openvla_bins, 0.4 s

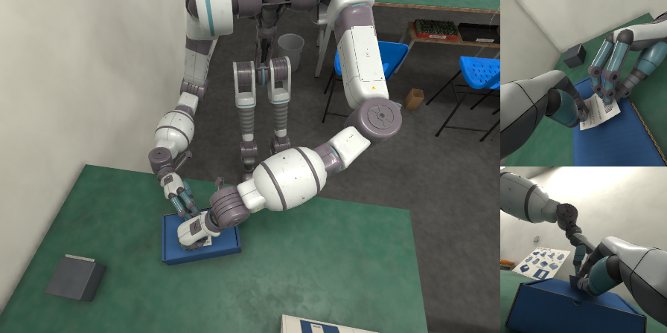R -180 158 852, 57 82 7, 3 7 -100, 0, tips 21 47 153, 30 66 154, 6 68 153. L -162 233 829, 2 51 86, 94 -31 15, 0, tips 18 -52 152, 26 -63 154, 5 -62 153. Base. Camera 930, -2 -50 -86

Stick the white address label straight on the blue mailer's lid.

128 128 124 128 128 128 56 128 115 128 128 140 128 128 138 129 128 128 128 128 128 128 0 128 128 128 128 128 128 128 128 128 128 128 128
